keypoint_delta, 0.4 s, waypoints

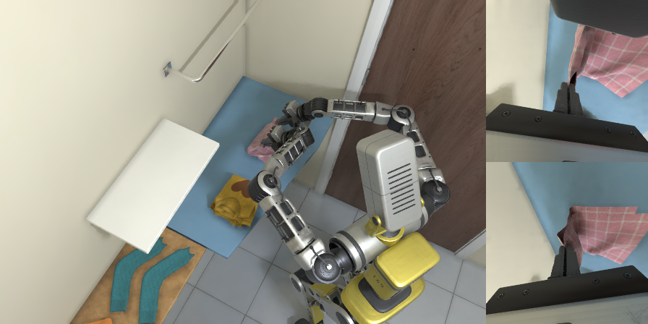R 144 1421 1016, -64 74 21, 63 66 -40, 2. L 83 1422 920, -63 69 36, 58 72 -37, 2. Base. Camera 1554, 0 86 50, 100 0 0

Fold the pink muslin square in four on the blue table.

R520511498519519489515510492 L531516493500501498505508495 B500500500
